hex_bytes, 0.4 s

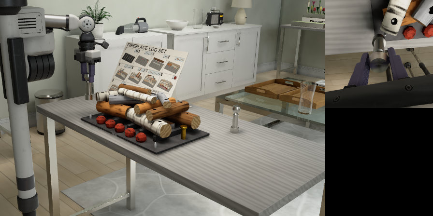R -296 386 1601, 0 100 0, 78 0 -63, 33. Base. Camera 565, 1 30 95, 100 -2 0

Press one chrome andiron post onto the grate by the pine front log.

7AB89DA31808804800FF7800800800
